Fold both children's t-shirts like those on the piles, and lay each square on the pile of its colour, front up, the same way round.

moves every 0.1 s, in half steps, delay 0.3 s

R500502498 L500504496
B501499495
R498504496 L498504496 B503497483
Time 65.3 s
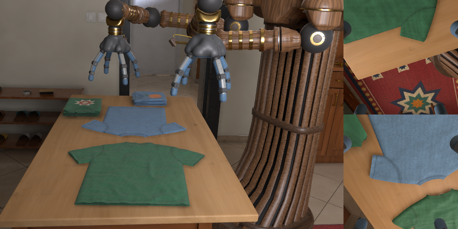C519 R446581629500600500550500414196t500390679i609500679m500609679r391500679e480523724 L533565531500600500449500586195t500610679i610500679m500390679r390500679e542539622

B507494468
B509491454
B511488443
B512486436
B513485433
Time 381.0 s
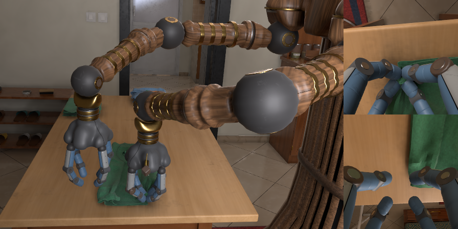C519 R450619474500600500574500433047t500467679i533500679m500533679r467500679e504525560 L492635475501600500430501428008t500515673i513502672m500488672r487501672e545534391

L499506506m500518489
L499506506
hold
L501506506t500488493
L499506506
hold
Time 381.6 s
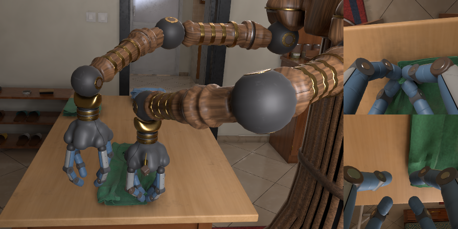C519 R450619474500600500574500433047t500467679i533500679m500533679r467500679e504525560 L491635475501600500430501428008t500515673i513503672m500488672r487501672e544534392

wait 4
Lm500519488
hold
hold
R506502503t500499500i501500500 L502506504497502506500
R510504501 L504504504497502512500
R514504501 L504502502499500516500
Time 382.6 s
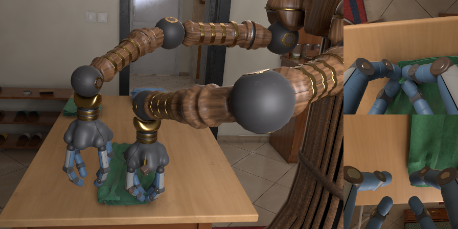C519 R450619474500600500574500433047t500467679i533500679m500533679r467500679e504525560 L491635476501600500430501428007t500515674i513503672m500488672r487501672e544534392

R518504502 L504502502498500518500
R520504502 L504500502498500518500i481497488
R520506502 L504500502498500520500
R520510502 L504500502498500522500r519499488
R520512502 L506498503498500524500t500487492
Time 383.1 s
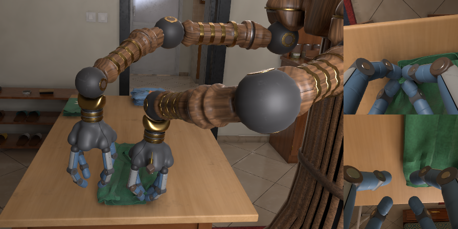C519 R454620473500600500574500433048t500466679i533500679m500533679r467500679e504525561 L491634476488599498430491429007t500515674i513503672m500488672r487501672e545533390

R520514502 L504498502498500524500e509498493
R520516502 L504500502498500522500
R518520502 L504500502498500522500
R514524501 L504500502498500520500
R510524501 L504498502499500516500
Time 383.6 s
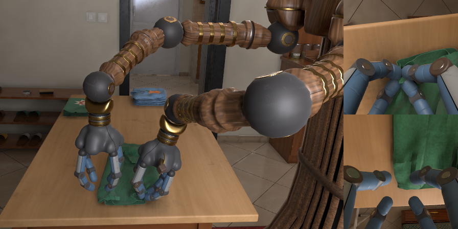C519 R459623473500600500574500433048t500466679i534500679m500533679r467500679e504525564 L490633476468595497434475429007t500515674i513503673m500488673r487501672e549534387

R508524501e501504490 L504498502499500510500
R506524503e503504490
R504520502500500502500e501514492 L502500500498500502500
R504514502e501510494
hold
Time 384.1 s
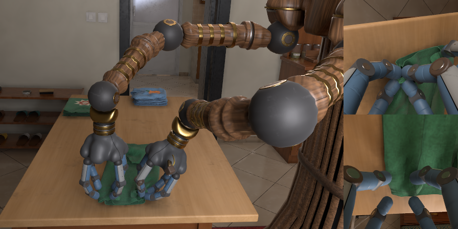C519 R461630473500600500574500433048t500466679i534500679m500533679r467500679e504527564 L491633476455589496438466429007t500515674i513502673m500488673r487500672e551537386

R502500502500500500500
R502500500
hold
hold
hold
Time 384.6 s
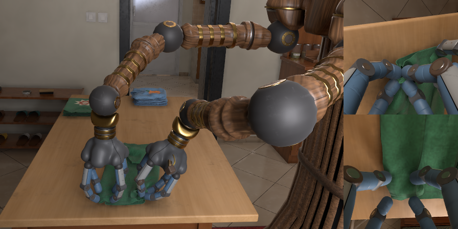C519 R461632473500600500574500433048t500466679i534500679m500533679r467500679e504529563 L491633476455589495438465430007t500515674i513502673m500488673r487500672e551537386

hold
R504504502
R506508503
R506508503
R504506502
Ri501500500
R502504502
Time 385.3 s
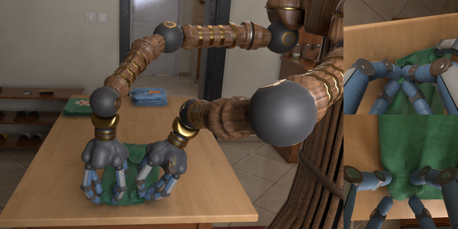C519 R462633473500600500574500433048t500466679i533500679m500533679r467500679e504529563 L490633476455589495438465430007t500515674i513502673m500488673r487500672e551537386

Rm500501499
R502506502t500502500i499501500m500499499r501500500
R502506504t500504499i495500499m500494498r505500498
Rt500509496i489500495m500487495r512500495
R502506504t500515493i479500491m500478490r521500490
R504506504t500518491i474500486m500473486r526500486
Rt500515492i478500488m500478488r521500488
R502502504t500510495r515501492
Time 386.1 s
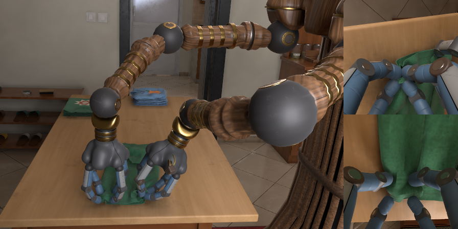C519 R462634474500600500574500433038t500470678i528500677m500528677r472500677e504530563 L491633476455589495438465430007t500515674i513502673m500488673r487500672e551537386

R502504504t500509496i485501492m500485492r515502492
R504508504i485501491m500485491
R504508504t500510495i484501490m500484490r516502490
R501508506i483501490m500483490r517502490
R501506506
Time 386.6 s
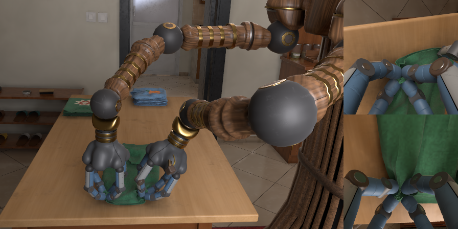C519 R462635474500600500574500433011t500483672i514499671m500513671r486498671e504530564 L491633476455589495438465430007t500515674i513502673m500488673r487500672e551537386

R503506506t500510495
Rt500511494i482501489m500482489r518502489
R501506506
R503506508t500512494
Rm501481488
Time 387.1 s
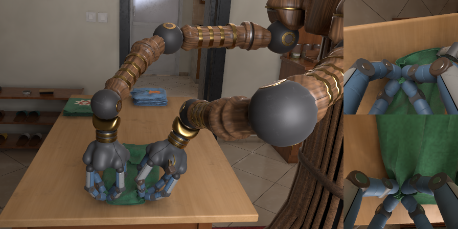C519 R462635475500600500574500433010t500483673i514499672m500513672r486498672e503531564 L491633476455589495438465430007t500515674i513502673m500488673r487500672e551537386

R501506506t500512493i481501488r519502488
R501506506m501480488
R503506508t500512493
hold
R501506506
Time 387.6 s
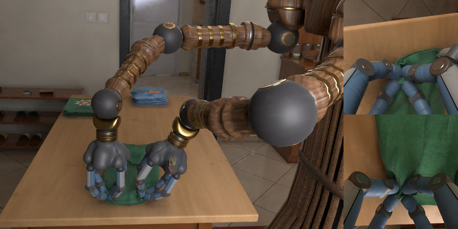C519 R462635475500600500574500433010t500484674i514499673m499513672r486499672e503530565 L491633476455589495438465430007t500515674i513502673m500488673r487500672e551537386

R501506506t500513492r520501487
Ri480501487m501479487
R501504506
hold
R502506504
hold
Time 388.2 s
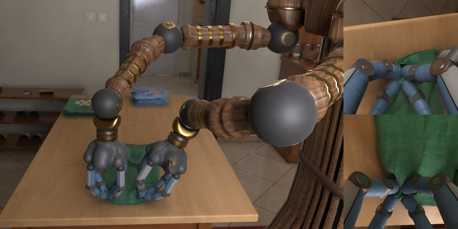C519 R463635476500600500574500433010t500484674i514499673m499513673r486498673e503530566 L491633476455589495438465430007t500515674i513502673m500488673r487500672e551537386

hold
R502500504498500500500 L502496502504500500500
R502494504496500500500 L502490502506500501500
R503488506496500500500 L502484504502500500500
R501484506496500500500r520502487 L501482506498500500500
R499482508494500499500 L501482506494500499500
R501482508494500499500 L501484508494500499500
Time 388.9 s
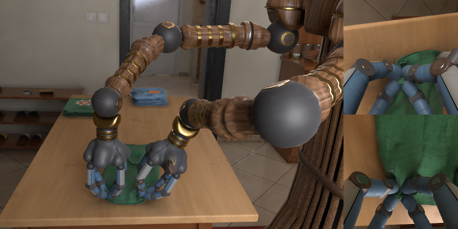C519 R463634476500600499574499433010t500484674i514499673m499513673r487498673e503530567 L491632476455589497438466429007t500515674i513502673m500488673r487500672e552537384

R501480508494500497500 L501482510494500499500
R503478510494500497500 L501480510494500499500
R503478512492500497500 L501478512492500497500
R501478514492500497500 L503478514492500497500
R500478518492500495500 L500480518492500497500
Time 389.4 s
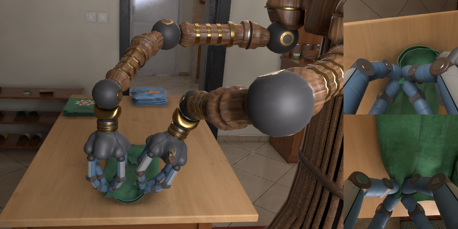C519 R463629478501600494574495433010t500484674i514499673m499513673r487498673e502528573 L491626477455589494438464430007t500515674i513502673m500488673r487500672e549532387

R502478520492500495500 L500478520492500497500
R502478522492500495500e499484530 L500478522492500497500
R500476524492498495500e499486530 L502478524492500497500e471476536
R502474526492498495500 L502476526492498497500e468470539
R501476530492500495500 L501476528492498497500
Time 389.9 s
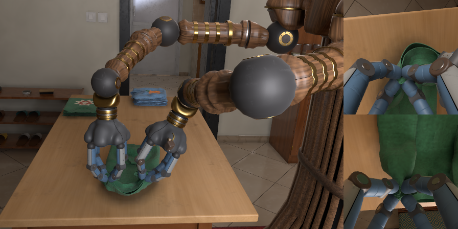C519 R463623481504599487574488433010t500484674i514499673m499513673r487498673e501526583 L490620481457590488437461433007t500515674i513502673m500488673r487500672e542527393

R501478534493500493500 L503480534492500497500
R501478536491498493500 L501480536490500497500
R501480538491498493500 L501478536490500497500
R503480538491498493500 L502480540490500497500
R500480540491498493500e506498545 L502482542490498497500
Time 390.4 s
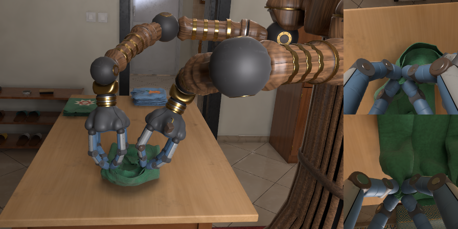C519 R463616488509598480573480435010t500484674i514499673m499513673r487498673e501523594 L491613488460590481436458435007t500515674i513502673m500488673r487500672e534522403

R500482544493498493500 L500482544490498497500
R500482546493498493500 L502484544492500497500
R502484546491498493500 L502486546492500497500
R502488548490498495500 L502488548490500499500e474484564
R502490548490498495500e514508549 L502490548490500499500
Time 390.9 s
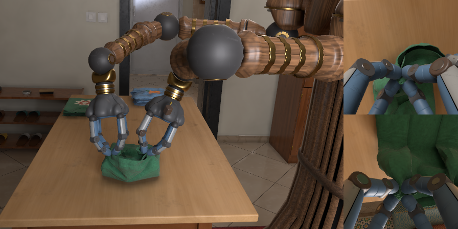C519 R462610499515595472573470439010t500484674i514499673m499513673r487498673e502524608 L490608499463589473436454439007t500515674i513502673m500488673r487500672e525518419

R502490550490498495500e512508543 L502490550490498499500
R502492548492498495500e514510543 L502492550490498499500
R504496549492500495500e512516545 L504498549492500499500e484484569
R502496548490500497500e518516542 L502500548492502501500e489462577
R502500548490498497500e518516542 L502500548490500501500e489474573
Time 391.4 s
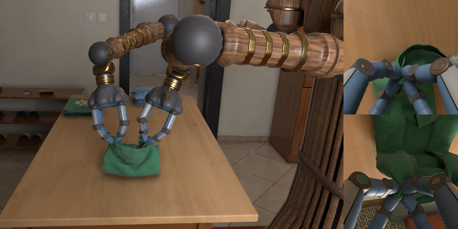C519 R462606511520591465573462442010t500484674i514499673m499513673r487498673e506526623 L490604510464587466435451442007t500515674i513502673m500488673r487500672e518516437

R502502548490498497500 L502500548492500499500e492492570
R502504546492500499500 L502506544492500499500e496484570
R502506544492500499500 L502508542492500501500e499474574
R502506542492500499500 L502506542492500501500e500488568
R502508540492500499500 L504510543492502499500e500504562
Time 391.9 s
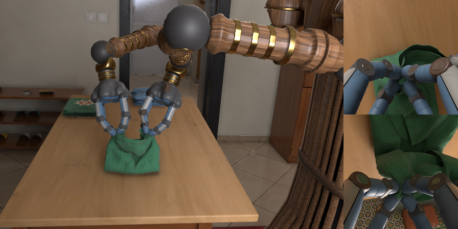C519 R462605526523587456572454447010t500484674i514499673m499513674r487498673e511531637 L490603526465583457435446447007t500515674i513502673m500488673r487500672e514512458

R503512538492500499500 L503514538492502499500
R503514536492500499500 L503514536492500501500
R503514534492500499500 L503516534492500501500
R501516532492500501500e518522522 L503516532492500501500e509498561
R501518528492500501500e516520520 L501518528492500501500e512480563
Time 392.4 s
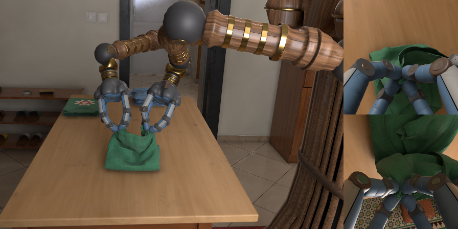C519 R462607538524583449571450451010t500484674i514499673m499513674r487498673e517537648 L490606537465579450434441452007t500515674i513502673m500488673r487500672e513511476

R502518526492500499500e515522515 L502518526494502501500e509496553
R502520524492500499500 L502518524494502499500e506516541
R502520520494500499500 L502520520494500499500e507520539
R502520518494500501500 L500520518494500501500e508516541
R502520518494500501500 L503522516494500501500
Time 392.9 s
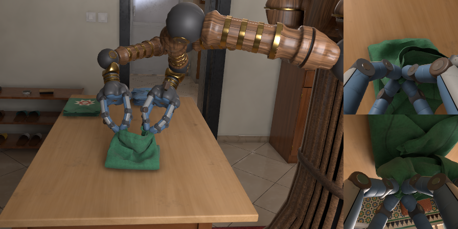C519 R462611547524578443571446455010t500484674i514499673m499513674r487498673e523544656 L490610546465575444435437457007t500515674i513502673m500488673r487500672e515512493

R503520514494500499500 L505522514494500499500
R503520512494500499500 L503520512494500499500
R501520510494500499500 L501520510494502501500
R501520508494500499500 L501520506494502501500
R502520504494500501500 L501520506494500499500
